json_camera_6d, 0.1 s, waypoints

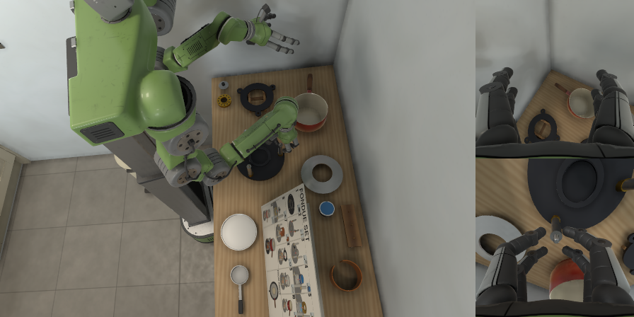R 186 -60 1289, 11 39 91, -61 -70 37, 25, tips 19 -21 146, 18 20 147, -18 20 147, -18 -20 147. L 154 -440 1127, 78 -17 61, 48 78 -40, 126, tips 18 74 147, 18 -74 147, -18 -74 147, -18 74 147. Base. Camera 2040, -11 -39 -91
{"right": {"position": [0.186, -0.060, 1.289], "rotation": [-0.781, 0.603, -0.161, -0.614, -0.696, 0.372], "gripper": 0.025, "thumb": [0.019, -0.021, 0.146], "index": [0.018, 0.020, 0.147], "middle": [-0.018, 0.020, 0.147], "ring": [-0.018, -0.020, 0.147]}, "left": {"position": [0.154, -0.440, 1.127], "rotation": [0.404, -0.600, -0.690, 0.485, 0.780, -0.395], "gripper": 0.126, "thumb": [0.018, 0.074, 0.147], "index": [0.018, -0.074, 0.147], "middle": [-0.018, -0.074, 0.147], "ring": [-0.018, 0.074, 0.147]}, "base": [0.000, 0.000, 0.000]}

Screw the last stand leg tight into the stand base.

{"right": {"position": [0.180, -0.065, 1.291], "rotation": [-0.385, 0.866, -0.318, -0.916, -0.317, 0.246], "gripper": 0.025, "thumb": [0.019, -0.021, 0.146], "index": [0.018, 0.021, 0.146], "middle": [-0.018, 0.021, 0.147], "ring": [-0.018, -0.021, 0.147]}, "left": {"position": [0.154, -0.440, 1.128], "rotation": [0.401, -0.600, -0.692, 0.479, 0.781, -0.399], "gripper": 0.126, "thumb": [0.018, 0.074, 0.147], "index": [0.018, -0.074, 0.147], "middle": [-0.018, -0.074, 0.147], "ring": [-0.018, 0.074, 0.147]}, "base": [-0.001, 0.000, 0.000]}
